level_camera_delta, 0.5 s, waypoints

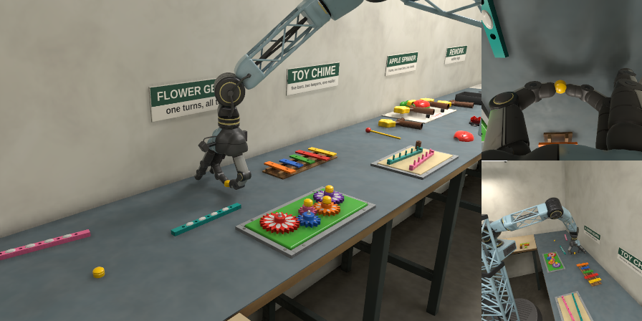R -38 457 1083, -2 100 3, -66 -4 75, 15, tips 0 -22 156, 30 107 171, 0 16 159, -30 111 167. Base. Camera 478, 0 33 94, 100 0 0

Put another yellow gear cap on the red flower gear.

R533437444509515517486t500507497i500500499m500488495r500485508 B500500500
